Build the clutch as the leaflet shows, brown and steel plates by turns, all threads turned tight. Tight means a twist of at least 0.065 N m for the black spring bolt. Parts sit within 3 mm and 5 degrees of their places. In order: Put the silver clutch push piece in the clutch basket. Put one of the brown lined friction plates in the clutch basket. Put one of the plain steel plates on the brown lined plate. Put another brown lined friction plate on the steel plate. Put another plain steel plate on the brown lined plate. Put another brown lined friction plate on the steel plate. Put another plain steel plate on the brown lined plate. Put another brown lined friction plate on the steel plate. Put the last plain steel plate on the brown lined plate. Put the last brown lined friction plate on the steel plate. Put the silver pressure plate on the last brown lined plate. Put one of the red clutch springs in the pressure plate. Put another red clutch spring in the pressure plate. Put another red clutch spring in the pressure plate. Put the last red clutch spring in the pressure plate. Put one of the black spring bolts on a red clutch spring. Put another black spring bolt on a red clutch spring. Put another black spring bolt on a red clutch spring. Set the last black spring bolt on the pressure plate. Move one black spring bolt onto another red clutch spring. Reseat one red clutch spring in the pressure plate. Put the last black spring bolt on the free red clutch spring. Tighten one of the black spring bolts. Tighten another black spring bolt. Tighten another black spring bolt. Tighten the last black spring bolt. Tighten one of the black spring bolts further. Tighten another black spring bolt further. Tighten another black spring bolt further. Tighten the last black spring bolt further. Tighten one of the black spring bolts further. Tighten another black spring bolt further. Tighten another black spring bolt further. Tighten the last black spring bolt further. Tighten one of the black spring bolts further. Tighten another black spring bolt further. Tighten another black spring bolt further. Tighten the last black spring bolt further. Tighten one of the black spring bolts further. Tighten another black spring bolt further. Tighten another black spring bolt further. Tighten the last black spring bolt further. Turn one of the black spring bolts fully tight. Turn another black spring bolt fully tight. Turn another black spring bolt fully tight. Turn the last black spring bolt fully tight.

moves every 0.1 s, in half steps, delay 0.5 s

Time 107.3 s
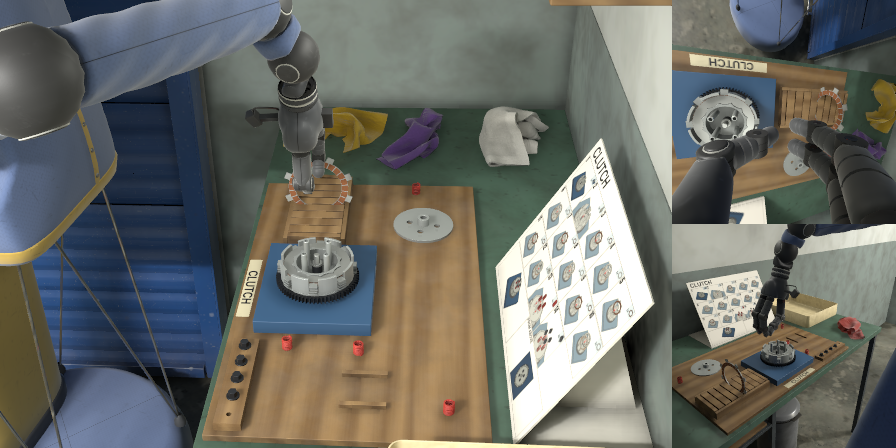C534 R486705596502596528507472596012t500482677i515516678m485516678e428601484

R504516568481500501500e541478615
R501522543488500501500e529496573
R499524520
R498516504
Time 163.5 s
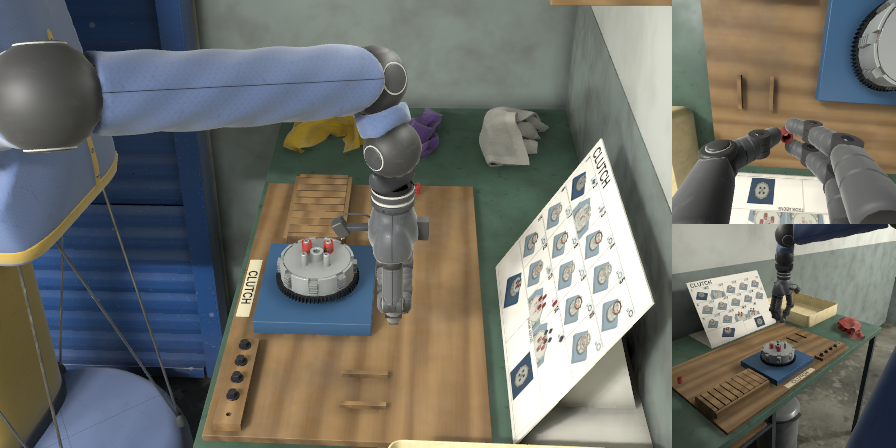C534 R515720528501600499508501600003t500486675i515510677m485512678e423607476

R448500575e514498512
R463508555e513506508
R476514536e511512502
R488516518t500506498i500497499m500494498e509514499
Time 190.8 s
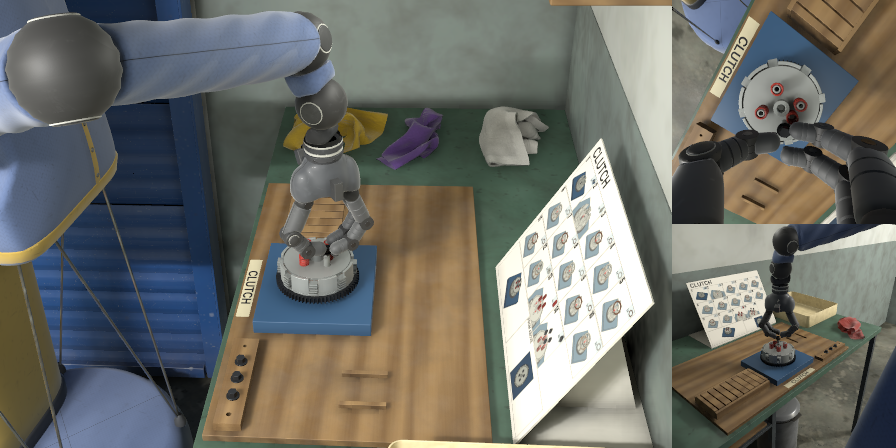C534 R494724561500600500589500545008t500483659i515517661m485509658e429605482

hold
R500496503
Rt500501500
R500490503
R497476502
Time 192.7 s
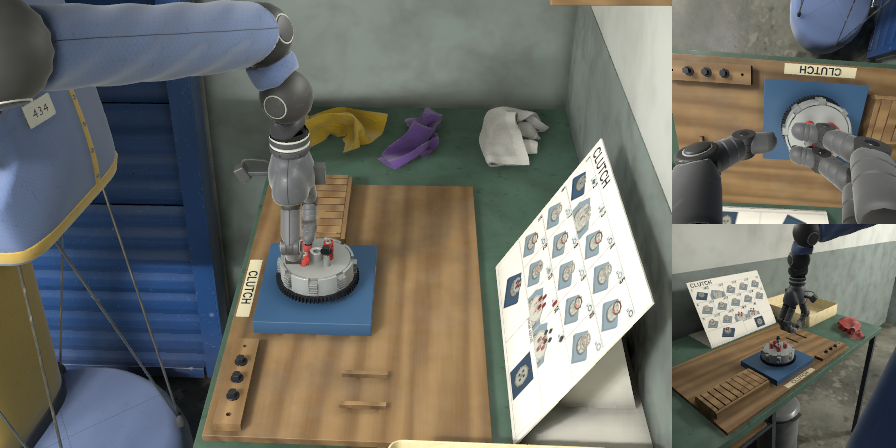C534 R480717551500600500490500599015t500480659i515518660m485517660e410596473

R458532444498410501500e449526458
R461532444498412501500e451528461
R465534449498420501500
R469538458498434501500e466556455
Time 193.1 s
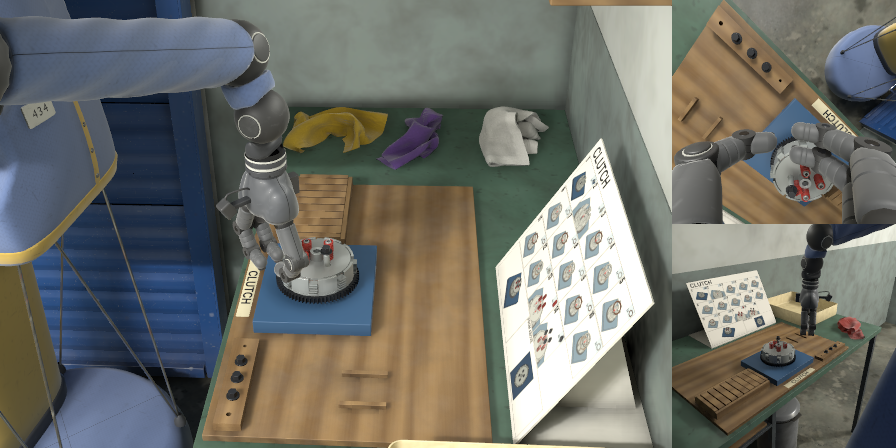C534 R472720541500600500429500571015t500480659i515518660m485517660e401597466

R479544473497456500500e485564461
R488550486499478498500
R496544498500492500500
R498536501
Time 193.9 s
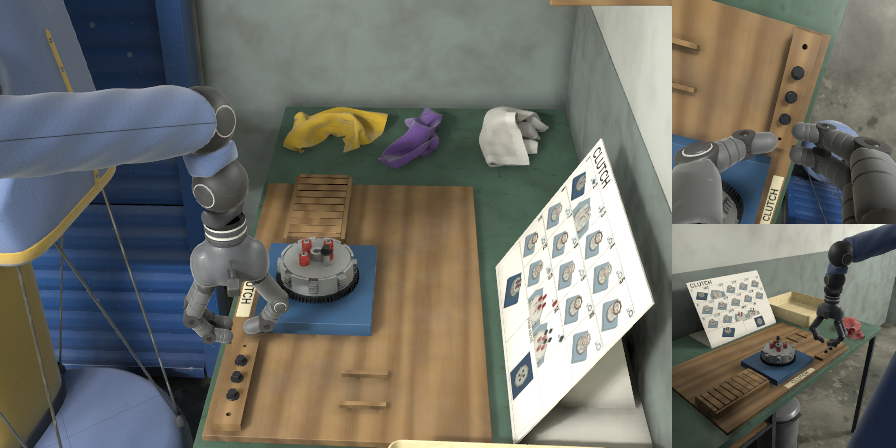C534 R460739524500600501401500487015t500480659i515518660m485517660e389613452

hold
R498506501
R498516501
R498518501
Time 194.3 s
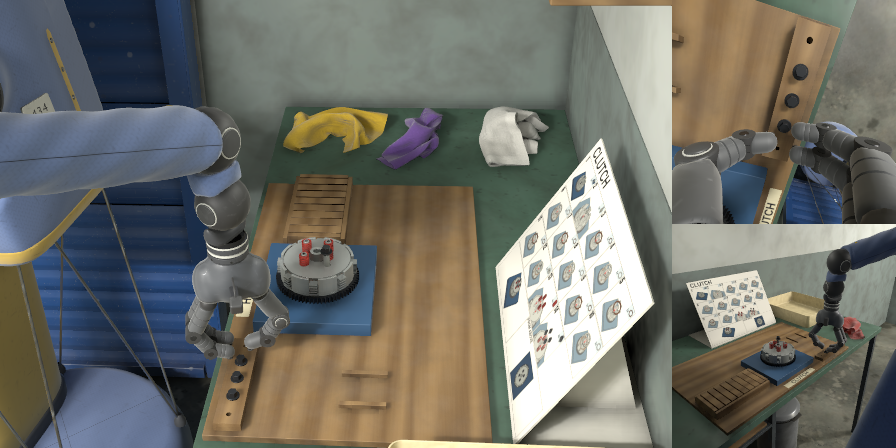C534 R460742524500600501401500487015t500480659i515518660m485517660e391615452

R498514501t500505500i500495500m500496500
Rt500506500m500495500
Ri500495500m500495500
R500498503t500504500i500495500m500495500
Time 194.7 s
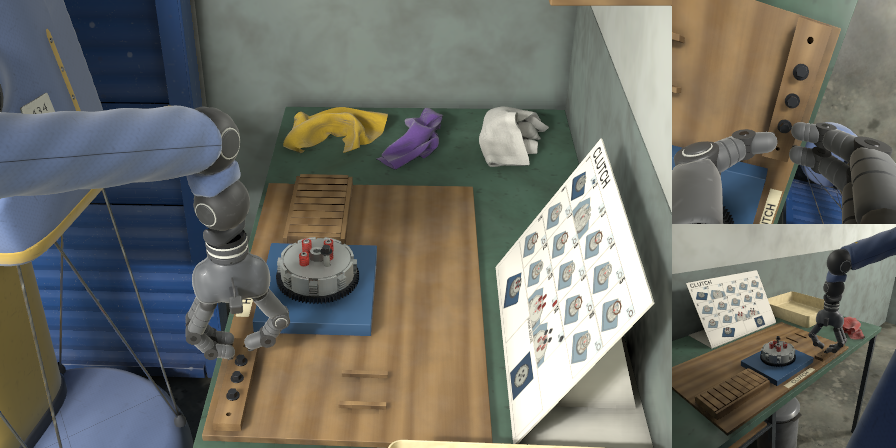C534 R460743524500600500401500486015t500480659i515518660m485517660e391616452

R500498503t500499500i500499500m500495500
Rm500495500
Rt500501499i500498499m500500499
Rt500504498i500496498m500500499
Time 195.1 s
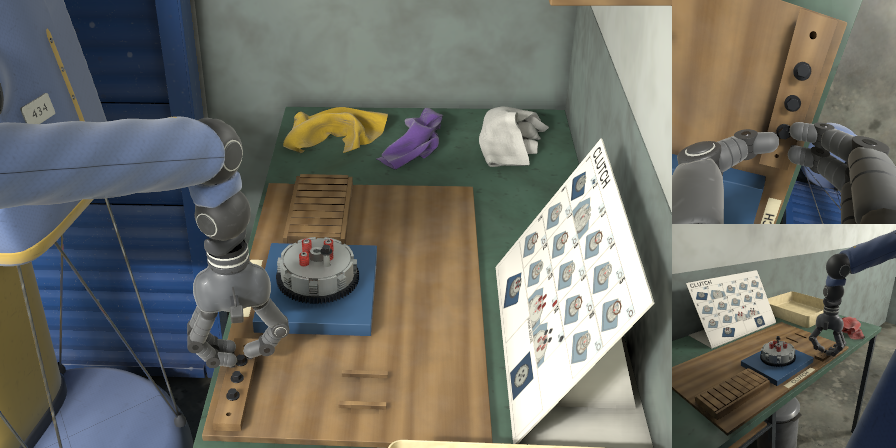C534 R460746524500600500401500486007t500485659i515514660m485514660e392617452

Rt500506497i500495497m500499498
Rt500505497
hold
hold
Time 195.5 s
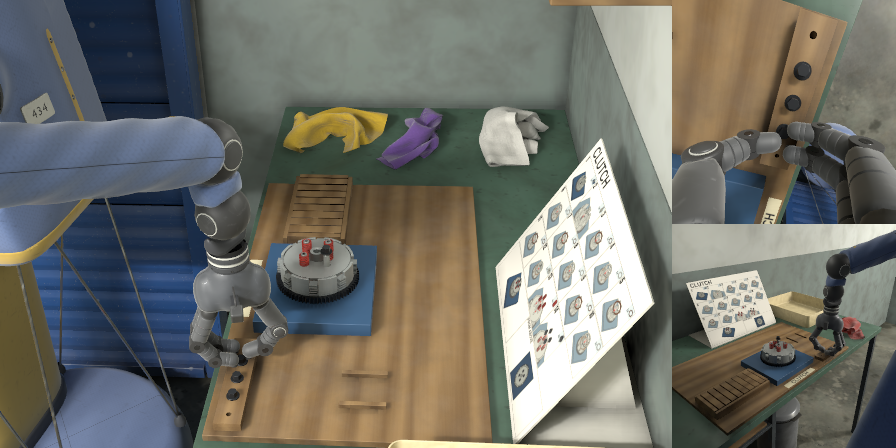C534 R460746524500600500401500486004t500485659i515513661m485509660e392617452

R497496502i500494497m500499500
R497486502e494492502
R500474503
R500460503500504500500t500505497
R501450504500512500500i500493497
R509432516500526500500m500499500
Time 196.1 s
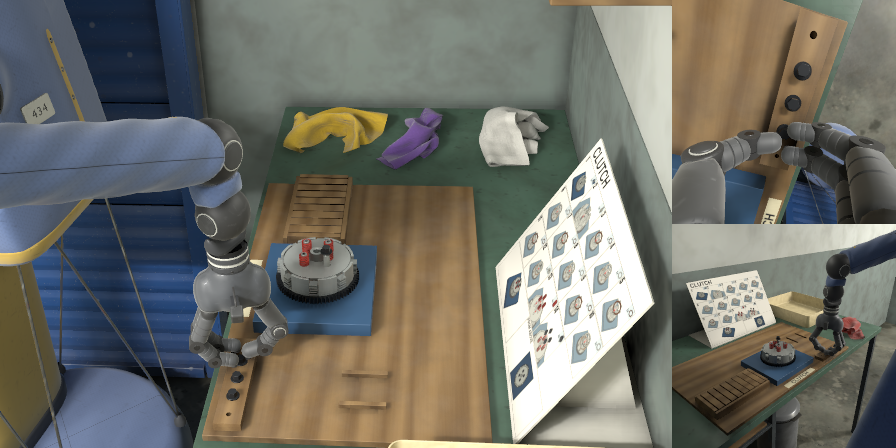C534 R460746524500600500401500486002t500486659i515513661m485508658e392617452

R521414534500542500500e507452524
R536418562498558501500t500506497
R552430588500570500500
R561448601501572502500i500492497m500499500
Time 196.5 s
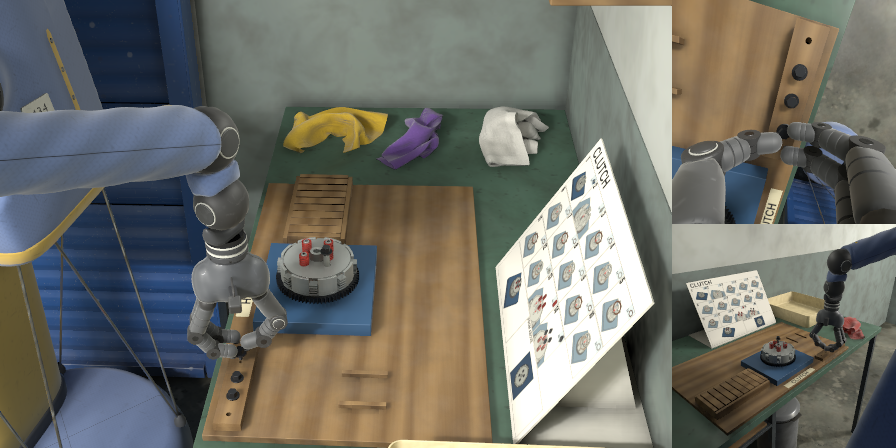C534 R460739524500600500400500490002t500486659i515513661m485507658e389613452

R565456603501572502500i500492496e587468569
R568466604502568499500e589474575
R570476604502564499500e589484575
R569488598502554499500e586498571
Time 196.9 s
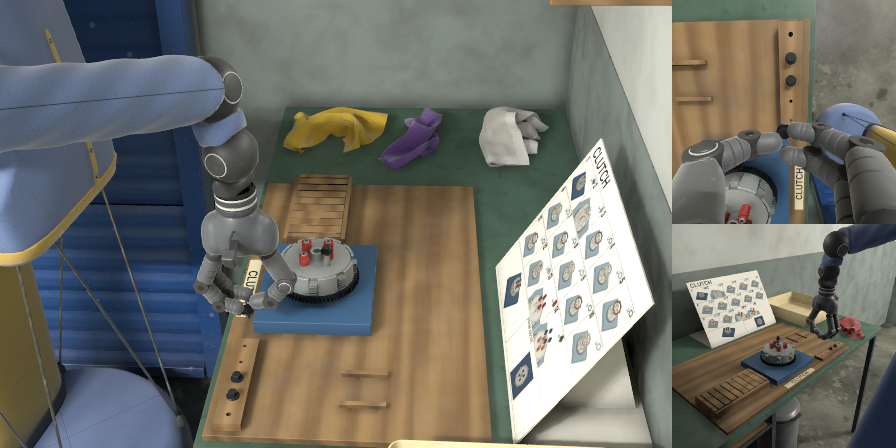C534 R467724535501600500404501528001t500486659i515513661m485506658e397603461

R566498591502546499500e580506566
R553502573502536499500e562510554
R542502556502528499500
R524508534500518497500
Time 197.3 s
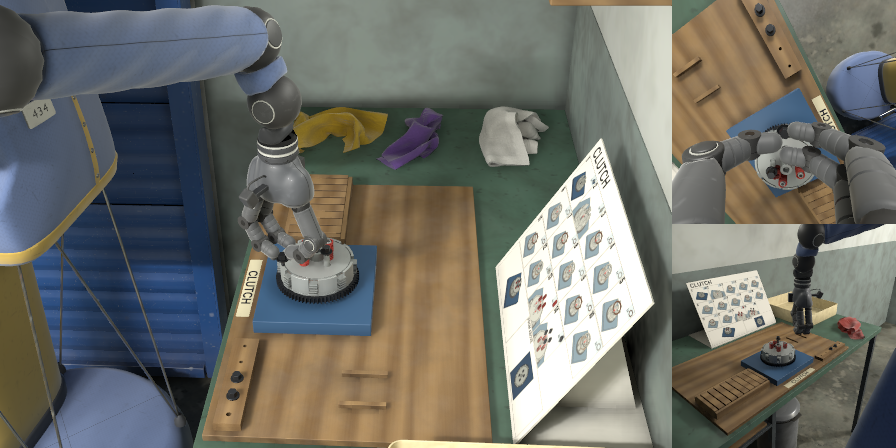C534 R482717556500600500429500570001t500486659i515513661m485506658e416596477

R514514520500510497500
R504520509
R501516504
R498510501
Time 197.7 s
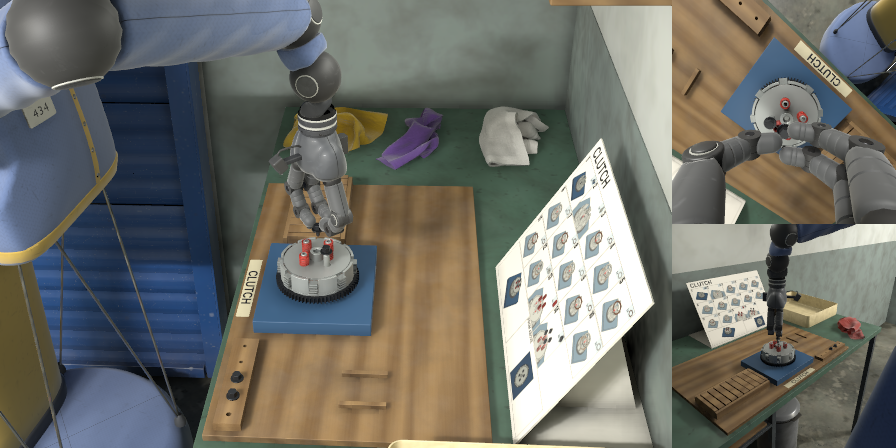C534 R494717571499600500451500587001t500486659i515513661m485506658e431597490

hold
R497500502
hold
hold
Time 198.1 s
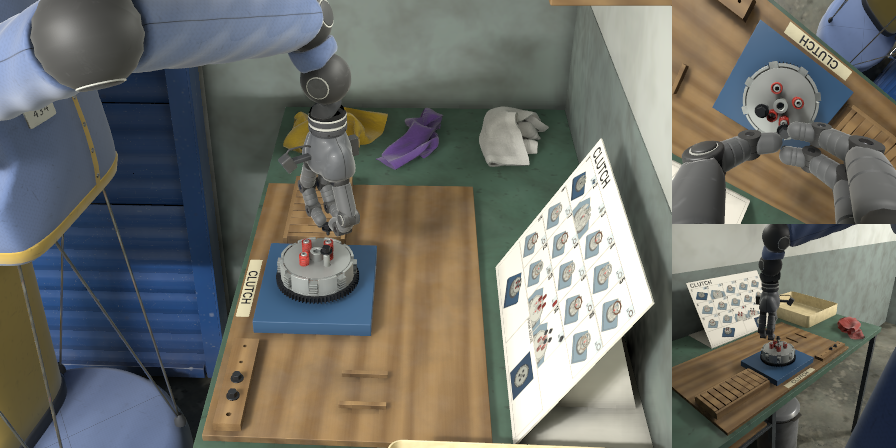C534 R496721574500600500455500589001t500486659i515513661m485506658e434600491

hold
hold
hold
Rt500506497i500491496
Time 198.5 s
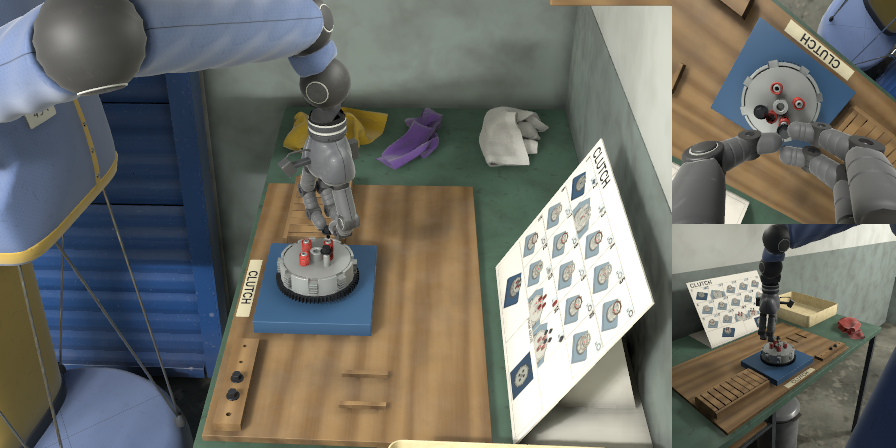C534 R496722574500600500455500589001t500486659i515513661m485506658e434600491

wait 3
R498500501
R498502501
R498506501
R498506501
R500508503
R498504504
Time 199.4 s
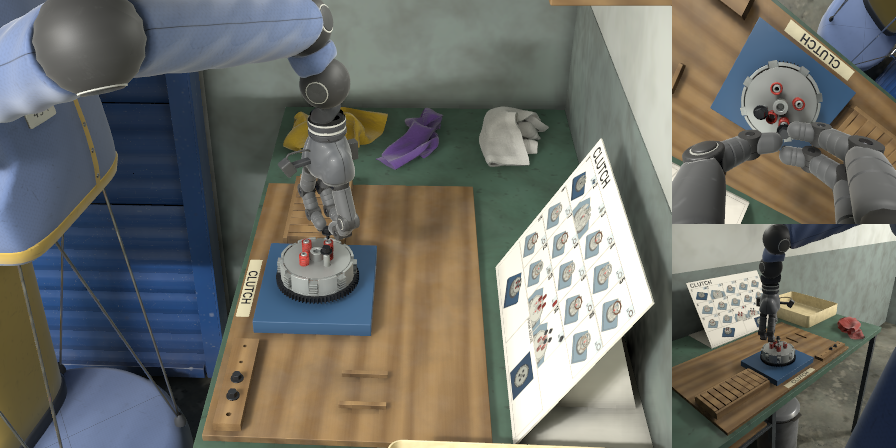C534 R496722574500600500455500589001t500486659i515513661m485506658e434600491

hold
hold
R498498501t500505497i500493496
Rt500502499i500498499
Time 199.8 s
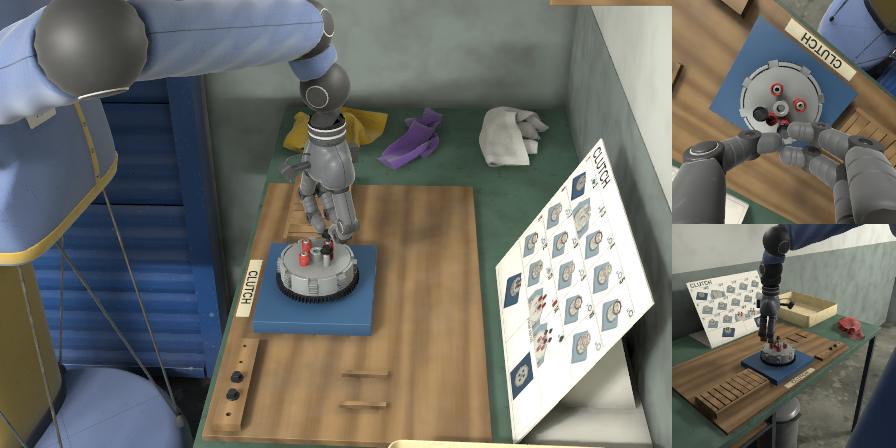C534 R496724573500600500455500589001t500486659i515513661m485506658e435601491

Rt500499500i500501500m500501500
Rt500498500i500502500m500502500
Rt500496500i500504500m500504500
Rt500495500i500505500m500507501
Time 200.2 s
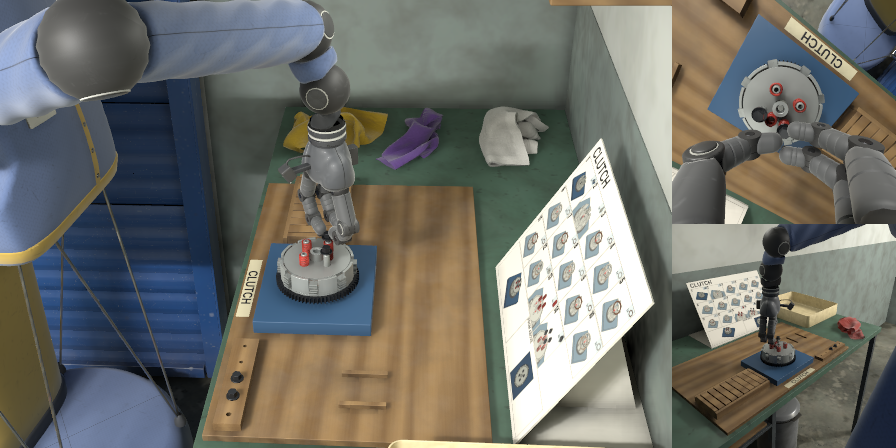C534 R496724574500600500455500589001t500486659i515513661m485506658e435602491

Rt500497499i500502499m500508501
R500496503m500507501
Rm500504501
Rm500502501
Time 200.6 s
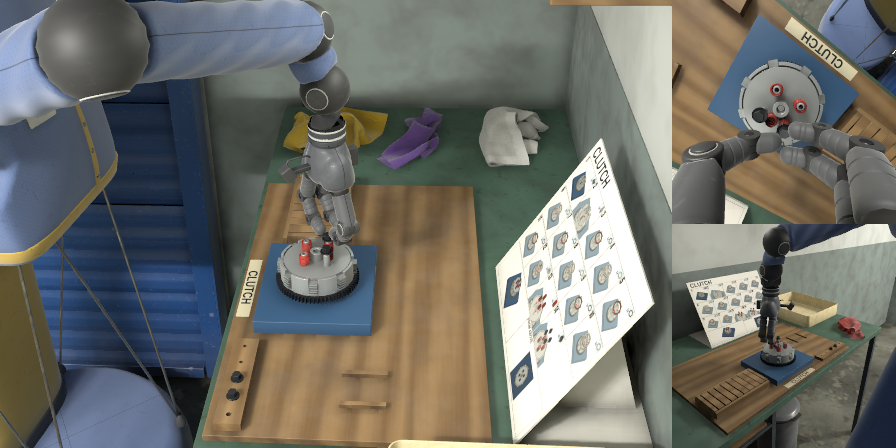C534 R496724573500600500455500589004t500484659i515515661m485507658e435602490

Rm500501501
hold
hold
hold
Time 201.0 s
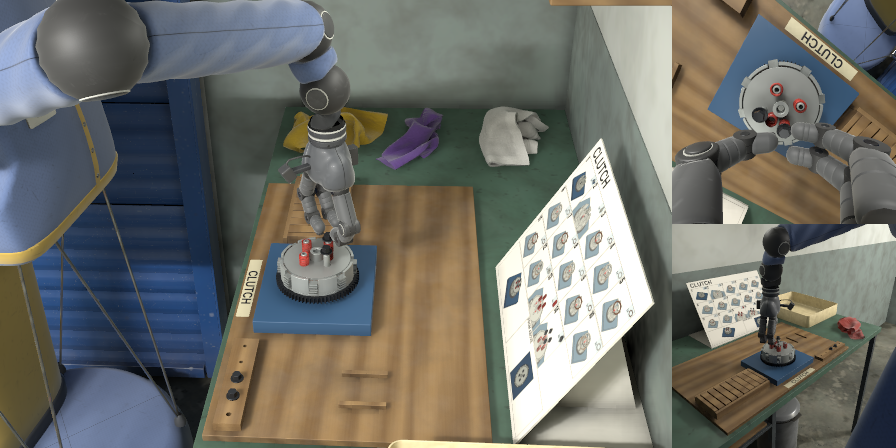C534 R496724573500600500455500589012t500481658i515517661m485516660e435602491

R498494504
R497480502
R496466498500498500500t500499500i500501499m500502500
R485464481500486500500e472478485
R469470463500472500500
R450478435500454500500
R437490413498442501500
R431498402498434501500e411500425
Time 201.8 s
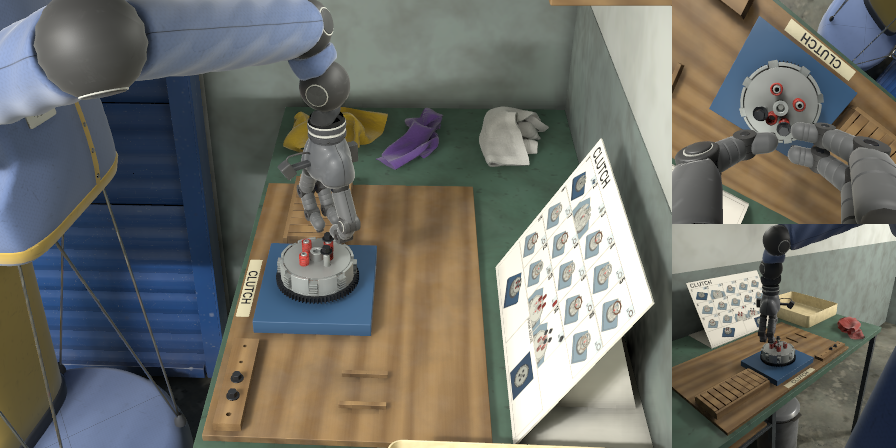C534 R496721573500600500454500589013t500481658i515517660m485516660e433600490

R431506402498434501500e410506426
R437514403498436501500e411516428
R439522401498440501500e416528432
R442532399498442501500e416536432
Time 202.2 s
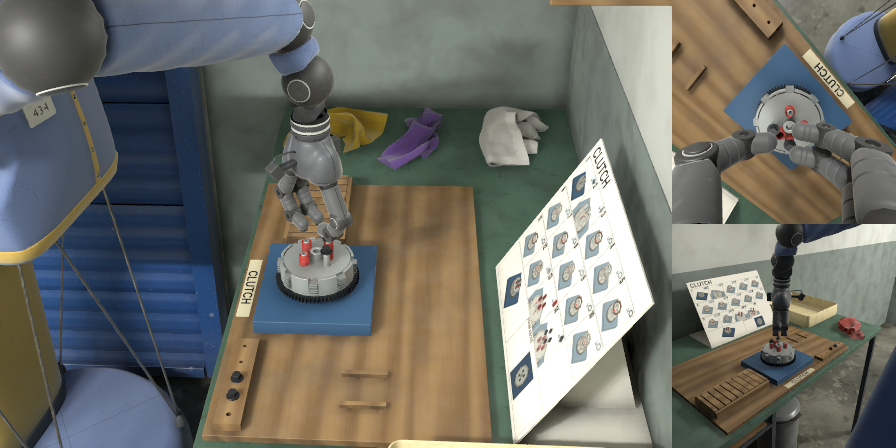C534 R485717558501600500426500567015t500481658i515518660m485518660e421597480

R447538403497446500500e419540437
R451540412497452500500e425542445
R456538423497458500500
R467538442498468501500
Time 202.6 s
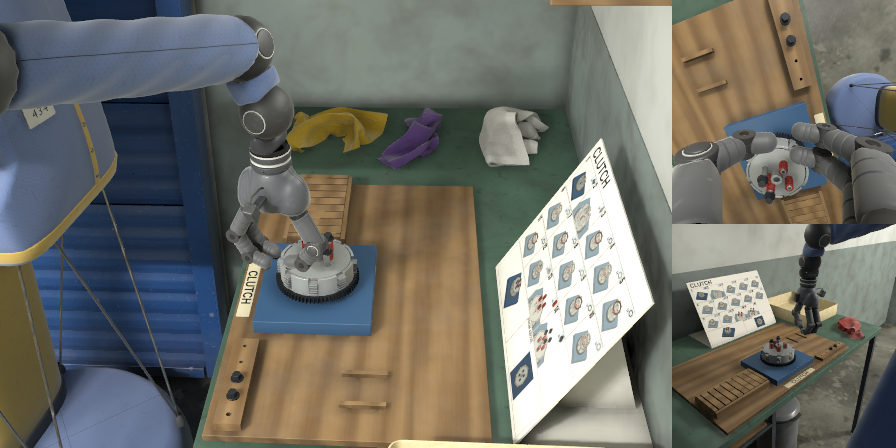C534 R473720540500600501405500532015t500481658i515518660m485518660e401600465

R477542460498478501500
R488546479498488501500
R494546492497494500500e508524494
R498536501e512514499
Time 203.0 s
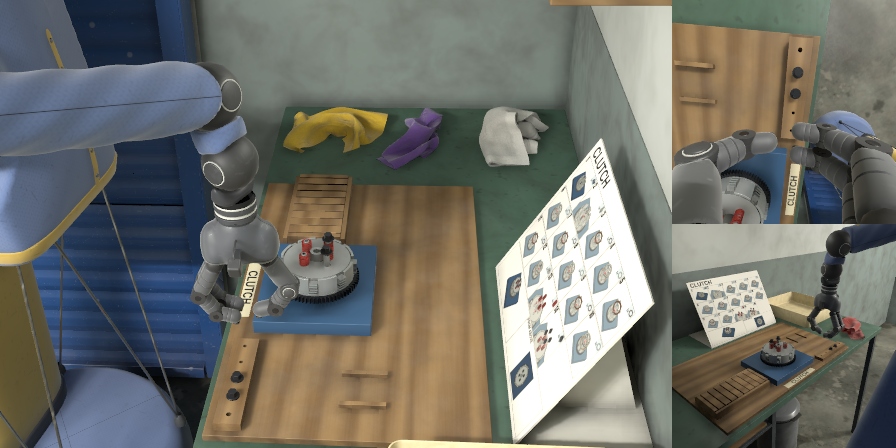C534 R463728521501600501400501498015t500481658i515518660m485518660e385608453

R500526503
R498512501
R498504501
hold
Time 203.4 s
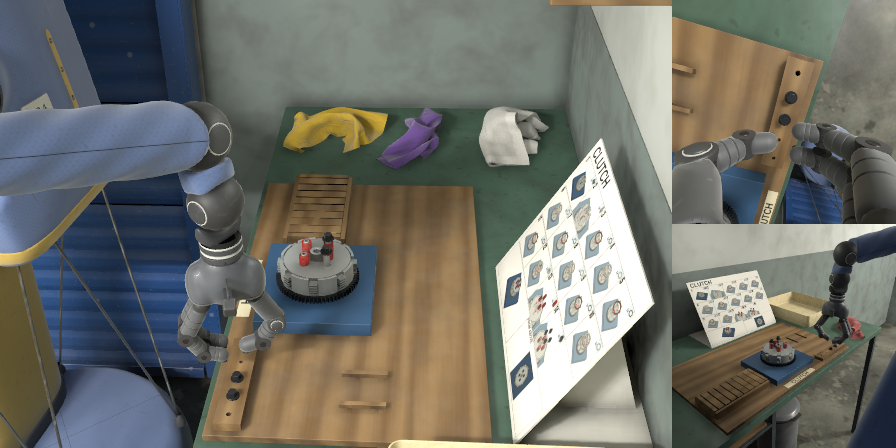C534 R459738515500600501401500487015t500481658i515518660m485518660e382614449

hold
hold
R500506503
R498516501
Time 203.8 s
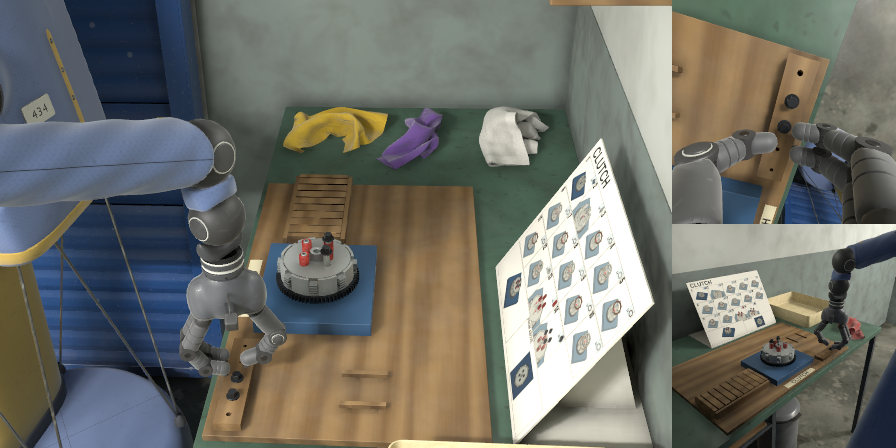C534 R459742515500600500401500487015t500481658i515518660m485518660e384615449

R498518501
R500514503t500505500i500496500m500496500e503528491
R500506503m500495500
Rt500505500i500496500m500495500
Rt500504500i500496500m500495500
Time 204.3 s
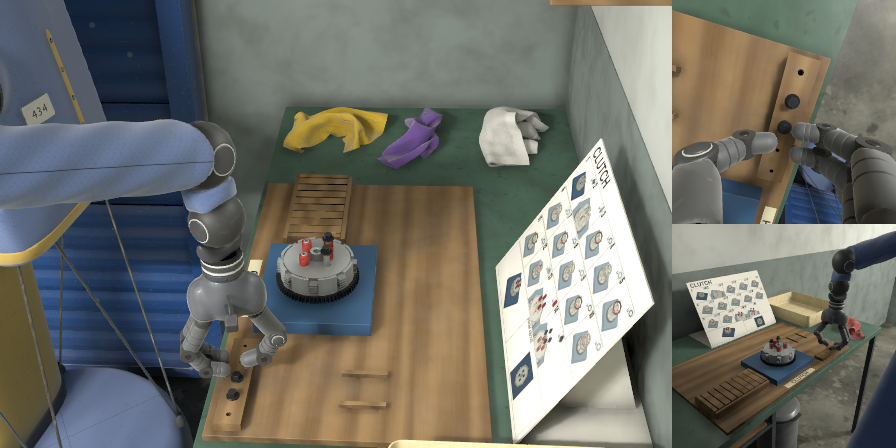C534 R459744515500600500401500487015t500481658i515518660m485518660e384616449

Ri500496500m500495500
Rt500498500i500501500m500495500
Rt500500499i500499499m500500499
Rt500502498i500498499m500499499
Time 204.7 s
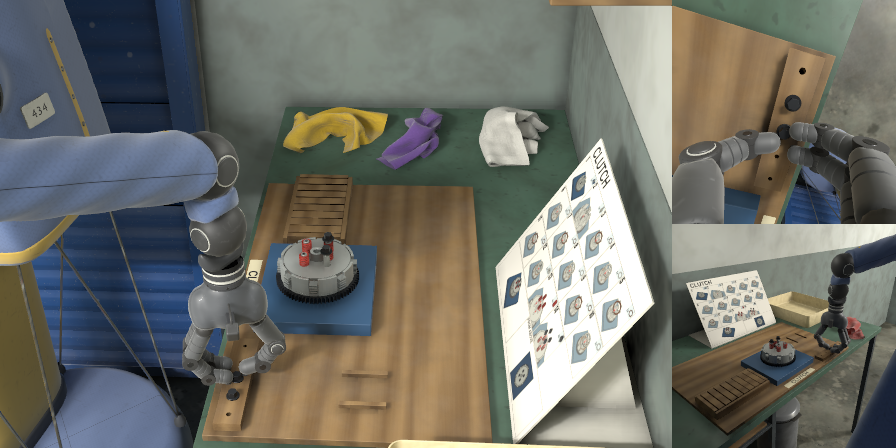C534 R459746515500600500401500487006t500485658i515515660m485514660e385619448

Rt500505497i500496498m500498498
Rt500506497i500495498m500497498
hold
Ri500494498m500498499
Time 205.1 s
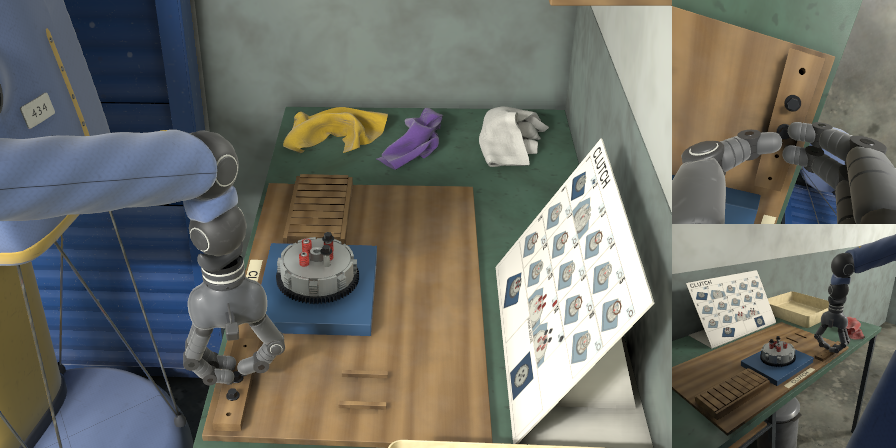C534 R459746515500600500401500487004t500485658i515514660m485509660e385619448

R498496504
R498486504
R497474502
R498460501
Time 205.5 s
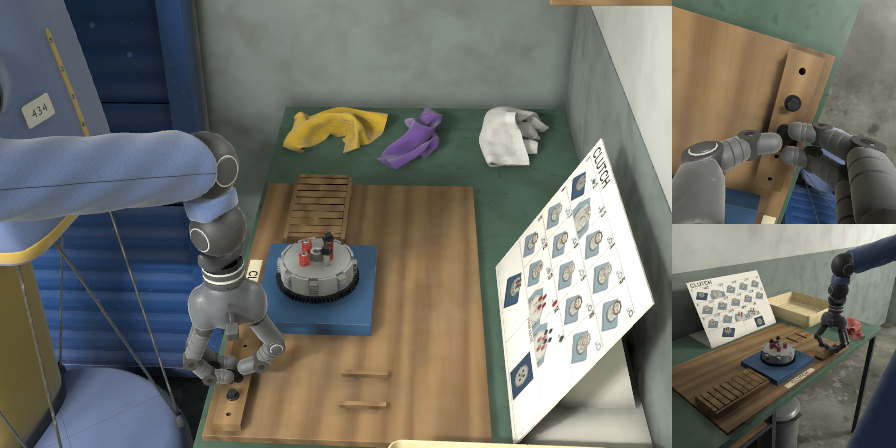C534 R459746515500600500401500487002t500486658i515514660m485507658e385619448

R499448506500498500500
R508428521500492500500
R518412543498488501500i500493496m500499500e517448527
R533418575498484501500e549438546
